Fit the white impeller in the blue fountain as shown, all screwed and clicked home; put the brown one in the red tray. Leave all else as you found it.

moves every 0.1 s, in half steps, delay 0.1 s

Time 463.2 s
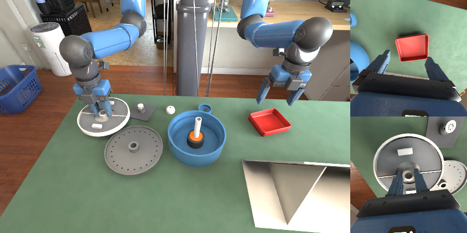C547 R433616361501600500600499495031e458567437 L587604364500600500600500495094e577569440

R469544524
R487542510
R496536502501500502516
R500520500
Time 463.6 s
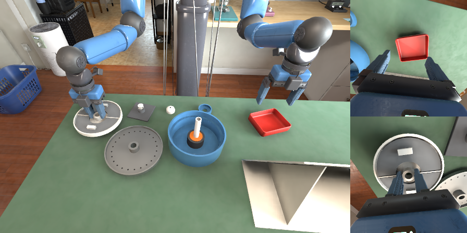C547 R427626366500600500600500495031e458567439 L587604364500600500600500495094e577569440

hold
hold
hold
hold
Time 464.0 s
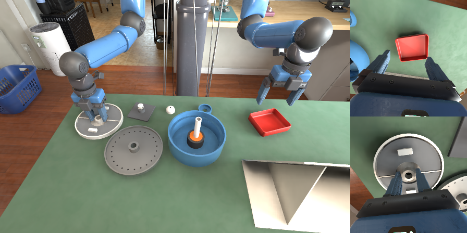C547 R427628365500600500600500495045e458567439 L587604364500600500600500495094e577569440

hold
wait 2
R504480500500500500489
R512460497
R537454489
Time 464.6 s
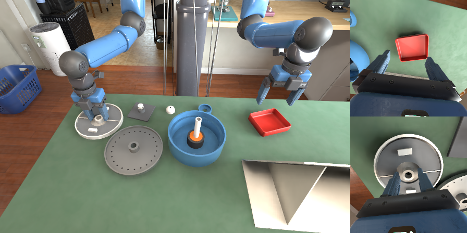C547 R427626365500600500600500495047e458567439 L587604364500600500600500495094e577569440

R566460482
R588464477
R597464474499500498500
R598464471
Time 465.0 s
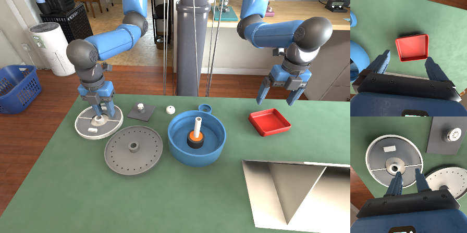C547 R440617362499600500600501495036e461567438 L587604364500600500600500495094e577569440

R599464473
R601462472
R601464472
R601464472
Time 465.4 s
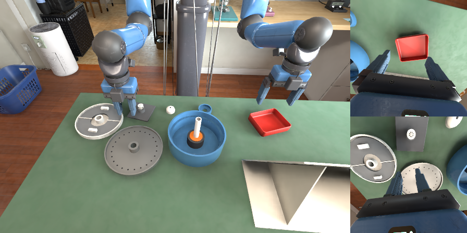C547 R465608355500600500600500495036e467566432 L587604364500600500600500495094e577569440

R599464473
R600462470
R601464472
R601468472
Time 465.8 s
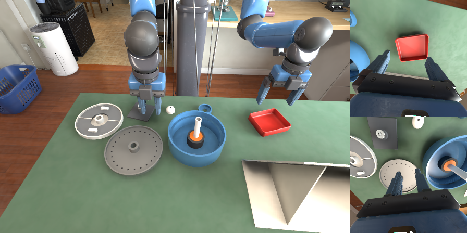C547 R484601350500600500600500495036e473563426 L587604364500600500600500495094e577569440

R601472472
R599480473
R595490474
R575498478
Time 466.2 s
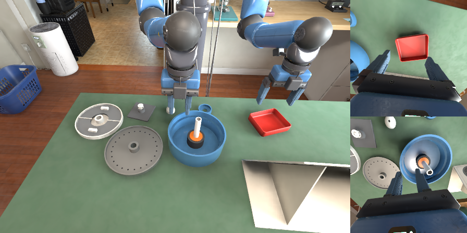C547 R506595343500600500600500495036e482557417 L587604364500600500600500495094e577569440

R550502486
R525502492
hold
hold
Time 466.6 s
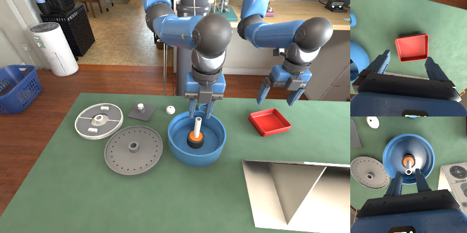C547 R519595340500600500600500495036e488553412 L587604364500600500600500495094e577569440

hold
hold
hold
hold
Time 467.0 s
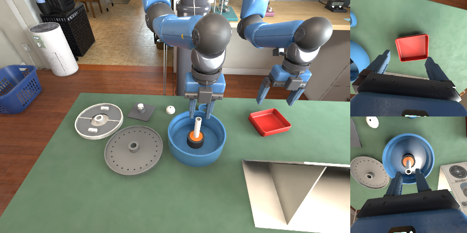C547 R519595340500600500600500495036e488553412 L587604364500600500600500495094e577569440

R501528502
R499554503
R499558503
R500548500
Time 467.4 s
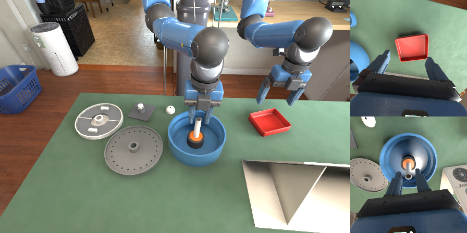C547 R519603340500600500600500495036e488554413 L587604364500600500600500495094e577569440

R500528500
hold
hold
R500498500500500500464
hold
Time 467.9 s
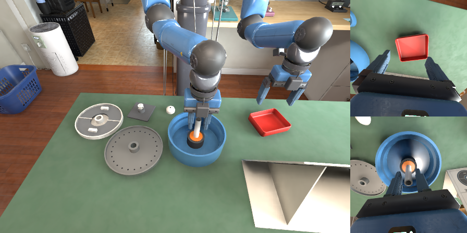C547 R519608340500600500600500495036e487554414 L587604364500600500600500495094e577569440

R500500500
hold
hold
hold
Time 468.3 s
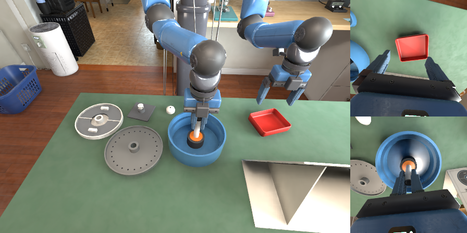C547 R519608340500600500600500495017e487554414 L587604364500600500600500495094e577569440

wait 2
R501496502
R501494502
R500492500
R501490502
R501488502
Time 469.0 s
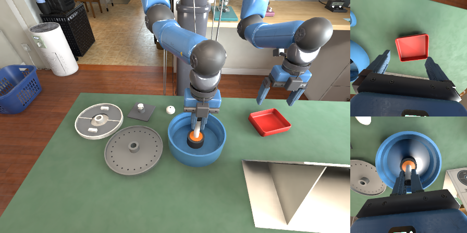C547 R519608340500600500600500495017e487555414 L587604364500600500600500495094e577569440

hold
hold
hold
L478500494488520503460
L454500482477542503460
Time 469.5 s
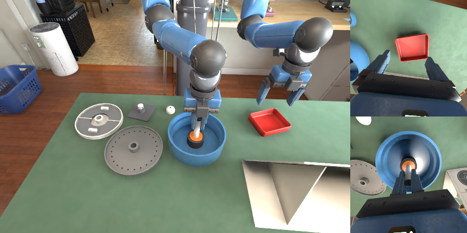C547 R519607340500600500600500495017e487554414 L586604363500600499600500493094e577569441

L431500474474550504460
L416500467473550509500
R500502500 L407500467475550512460
L403500468477548513460
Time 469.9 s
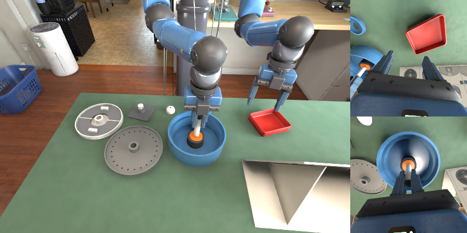C547 R519606340500600500600500495017e487554414 L573604358493598483592500461070e575570445

L401498469479548517460
L403498468478550520460
L411500471480550521500
L422506478483550522500
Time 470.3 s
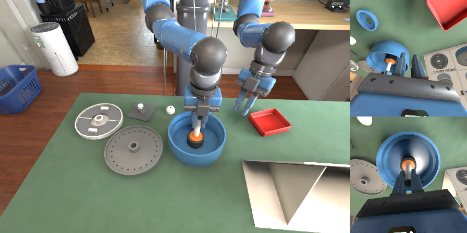C547 R519606340500600500600500495017e488554414 L549604351471592473568500427005e574570443

L445518488484550524500
L470526495486546523500
L489532500493528516500
L498532501
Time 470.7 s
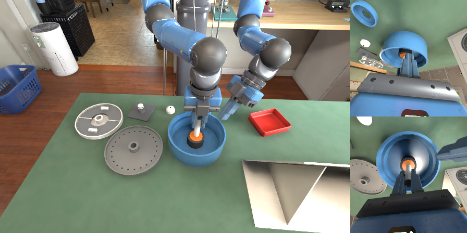C547 R519606340500600500600500495017e487554414 L539608348450583477541500409000e574569441

L501522502
L501512502
hold
hold
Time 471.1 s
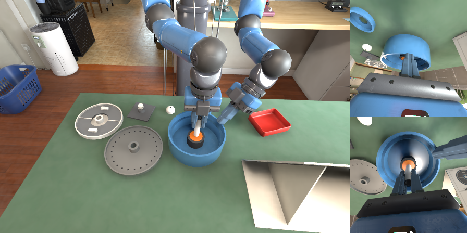C547 R519606340500600500600500495017e488554414 L538612348446582478537500407000e574569440

hold
R500488500 L501486502
R500474500 L504464500501496497540
R500464500 L522460495506476487540
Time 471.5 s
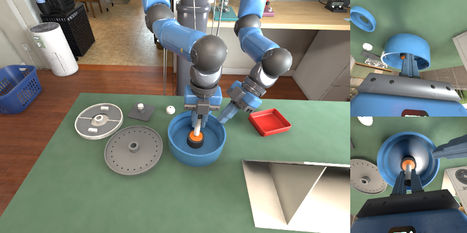C547 R519604340500600500600500495017e488554413 L539609348447582478539500408000e574569440

R502460506 L546472492513452478540
R511466528 L575486489517442474540
R524478553 L596494487520440475539
R527490578 L607498487523440478500
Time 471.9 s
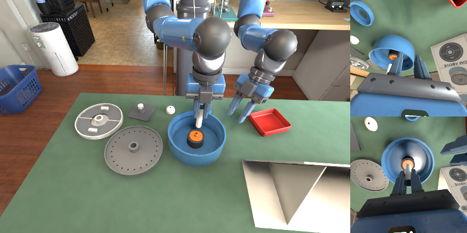C547 R520597344500600500600500495017e488555414 L551605346470591473567500426039e574569440

R523498594 L610498488527440481500
R511504591 L606498490528442484500
R497508577 L596498491531442485500
R484518571 L574498496532440489500
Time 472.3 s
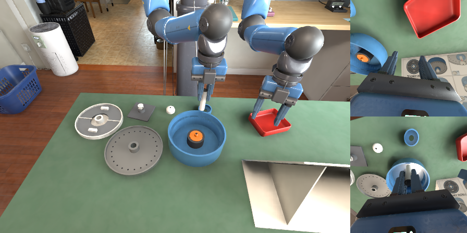C547 R524597365500600499600500495017e485563431 L577605344494599486595501468057e576566429

R477528570 L551498499529444492500
R473540561 L526498500519466494500
R469550551 L509498501
R465562547
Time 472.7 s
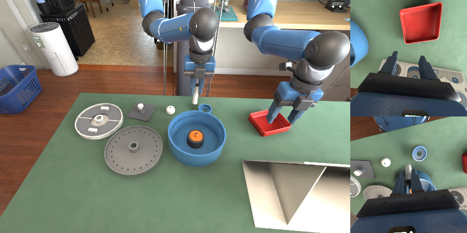C547 R519604377500600500600500495017e480567441 L584605343500600500600500495057e578564421

R462568545 L499500503500500500500
R473558530
R488542513500500500519
R497522503 L501500497
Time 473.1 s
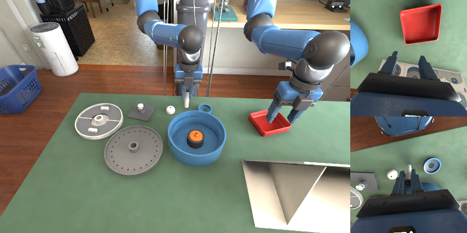C547 R512617385500600500600500495017e473570452 L583604344500600500600500495057e578564421

hold
hold
hold
hold
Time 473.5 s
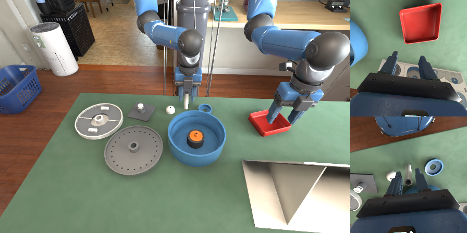C547 R512619385500600500600500495036e472570453 L584605343500600500600500495057e578564421

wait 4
R500500500
hold
hold
R500476500
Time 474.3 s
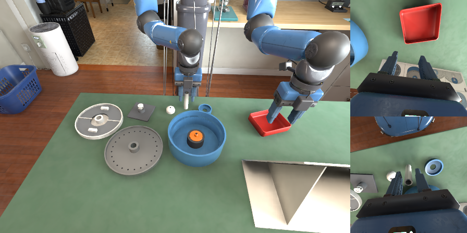C547 R512619385500600500600500495036e472570453 L584605343500600500600500495057e578564421

R500454500500500500537
R500446496
R501452487
R506468461
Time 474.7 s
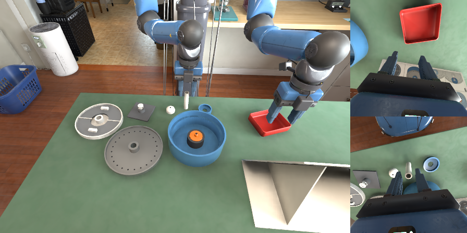C547 R512611384500600500600500495036e473570452 L584605343500600500600500495057e578564421

R511486435
R513496415
R514502406
R515506403
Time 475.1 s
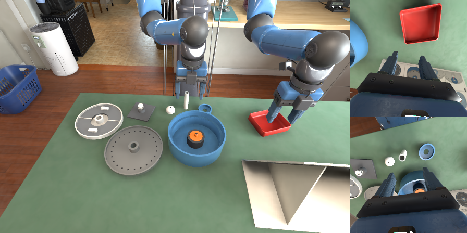C547 R514607372500600500600500495073e478567440 L584605344500600500600500495057e578564421

R515508403
R513510409
R511510416
R510508433
